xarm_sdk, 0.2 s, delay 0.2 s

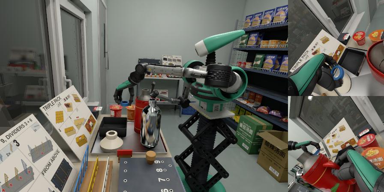R 466 -46 159, 12 98 -13, 99 -12 0, 0, tips 15 39 125, 21 53 125, 4 54 126, -13 55 122, -27 61 109. L 610 143 233, -1 0 -100, -77 63 1, 42, tips 15 -19 124, 21 -76 125, 4 -76 125, -13 -70 122, -27 -72 109. Base. Camera 702 979 519, -22 -93 -28, -98 21 6
right.set_servo_cartesian([465.6, -45.9, 159.2, 179.1, -82.6, 84.0])
right.set_gripper_position(0)
right.move_thumb(15.2, 38.7, 124.6)
right.move_index(20.9, 52.6, 125.4)
right.move_middle(3.8, 53.7, 125.5)
right.move_ring(-13.0, 55.4, 121.7)
right.move_little(-27.2, 60.8, 109.1)
left.set_servo_cartesian([609.6, 143.3, 233.5, 179.5, -0.2, -129.2])
left.set_gripper_position(373)
left.move_thumb(14.7, -18.9, 124.4)
left.move_index(21.0, -76.0, 125.2)
left.move_middle(3.6, -76.2, 125.1)
left.move_ring(-12.7, -69.8, 121.9)
left.move_little(-27.3, -72.2, 109.2)
base.move(0.0, 0.0, 0.0)

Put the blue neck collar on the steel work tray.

right.set_servo_cartesian([465.8, -46.1, 159.2, 179.1, -82.6, 84.0])
right.move_thumb(15.1, 39.2, 123.9)
right.move_index(20.6, 52.0, 125.3)
right.move_middle(3.8, 54.4, 125.5)
right.move_ring(-12.8, 56.0, 121.7)
right.move_little(-27.2, 60.6, 109.1)
left.set_servo_cartesian([668.9, 187.1, 165.5, 180.1, -0.1, -132.0])
left.set_gripper_position(236)
left.move_thumb(16.7, -37.9, 120.4)
left.move_index(20.8, -64.2, 123.7)
left.move_middle(3.8, -69.8, 123.7)
left.move_ring(-12.7, -69.8, 122.0)
left.move_little(-27.2, -72.9, 109.2)
base.move(0.0, -0.1, 0.0)
